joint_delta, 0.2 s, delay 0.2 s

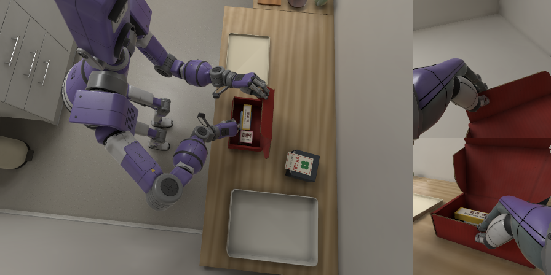R joints -60 133 51 118 -9 -39 142, 516 -72 54, 18 52 -84, 98 0 21, 0, tips 16 40 124, 21 52 126, 5 51 124, -12 49 121. L joints 44 -2 -18 102 -65 3 74, 619 -13 253, 89 -43 -16, -18 1 -98, 0, tips 16 -40 123, 24 -54 126, 6 -51 123, -10 -43 56. Torso joints 392. Base. Camera 428 -364 1058, -2 20 -98, 100 10 0

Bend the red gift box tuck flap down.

R494504499496500498501501t500536480i497471485m500492495r501492496 L462347667375634802204500t504464480i494522489m499515491r500500500 B500500500
